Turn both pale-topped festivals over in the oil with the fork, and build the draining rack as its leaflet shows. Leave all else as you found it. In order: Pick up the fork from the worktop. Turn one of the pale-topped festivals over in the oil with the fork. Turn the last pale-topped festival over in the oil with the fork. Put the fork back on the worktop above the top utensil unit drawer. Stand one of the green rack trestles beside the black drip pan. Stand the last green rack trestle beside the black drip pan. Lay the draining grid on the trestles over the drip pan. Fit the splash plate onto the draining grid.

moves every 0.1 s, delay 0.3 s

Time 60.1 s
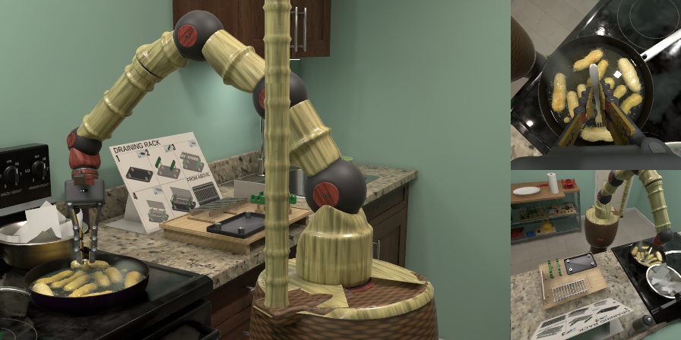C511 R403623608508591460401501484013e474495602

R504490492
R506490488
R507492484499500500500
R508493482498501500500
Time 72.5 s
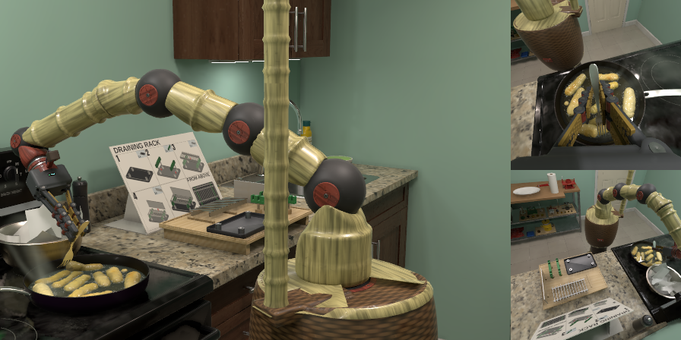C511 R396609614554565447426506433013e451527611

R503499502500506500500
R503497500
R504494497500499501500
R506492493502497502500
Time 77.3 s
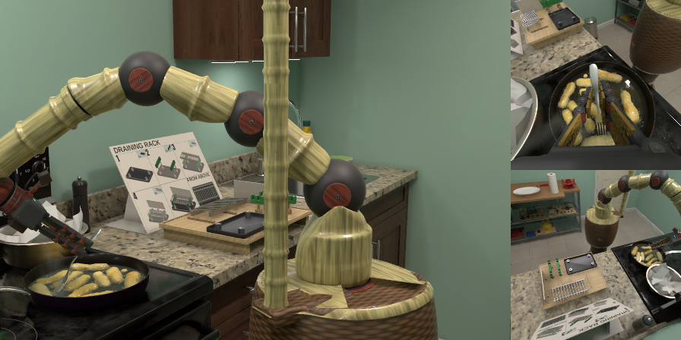C511 R400615605563566540548506413013e449517573

R496500497498500503500
R497502497497500505500
R501503499496500508500
R505506501494500510500
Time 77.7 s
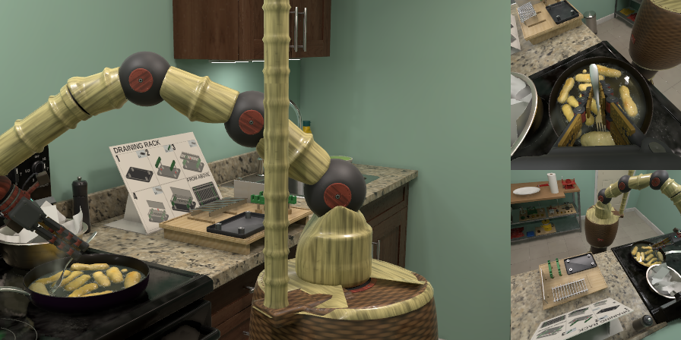C511 R398616603561569538548506413013e448517573

R507507503493500512500
R506507503492500513500
R506506503492500512500
R505504503493500511500
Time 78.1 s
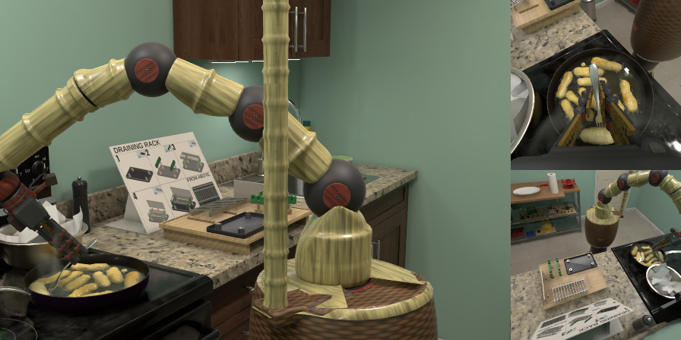C511 R399619604552579533548506412013e454510575

R505503503493500511500
R505502502494500510500
R506500502495500509500
R505497501495500508500
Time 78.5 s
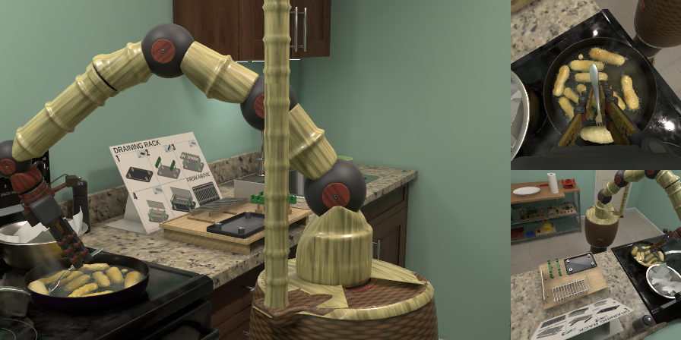C511 R400622605538589524547504412013e462501579

R504493501496500506500
R504490502497500504500
hold
R502495500
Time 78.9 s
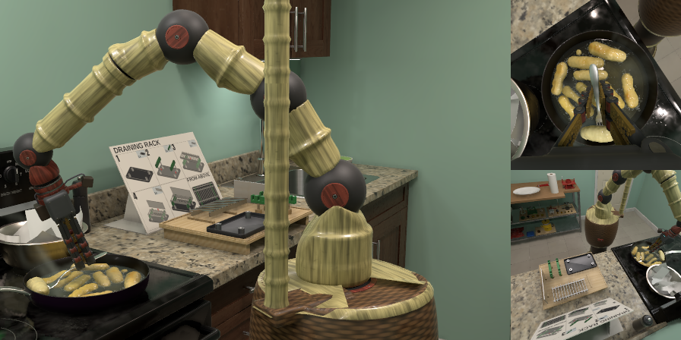C511 R402622606528594518547504412013e468495581

hold
hold
R507497505501496500500
R513495510501492500500
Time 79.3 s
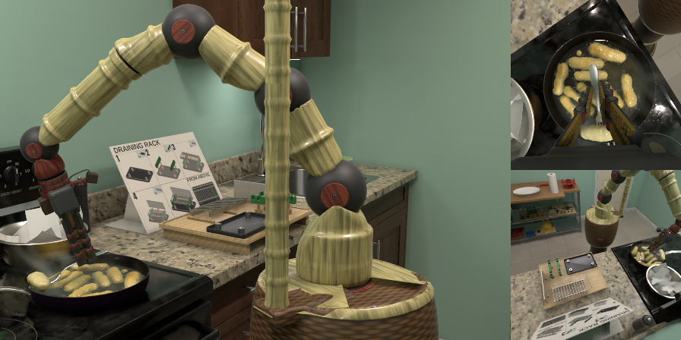C511 R402621606526595517546503412013e470494581

R516494512501490500500
R515493511501490500500
R514495511501490499500
R512495511502490499500
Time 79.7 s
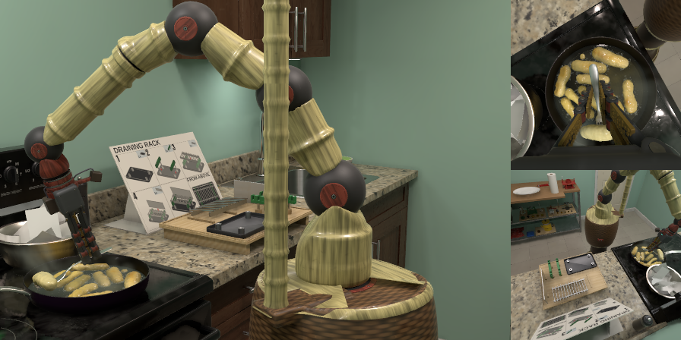C511 R406620609525595521555504416013e473491581

R511494510503492498500
R510491507504493497500
R506489503506496494500
R502487499509499491500
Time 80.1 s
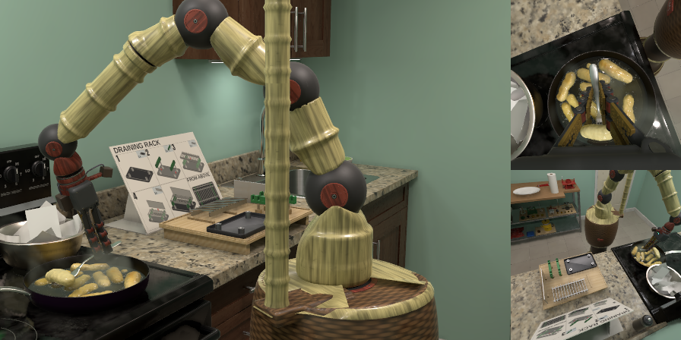C511 R411619614524594526566505425013e477489582

R496488494512500490500
R493489490513500489500
R492489489513500489500
R493488489512500488500
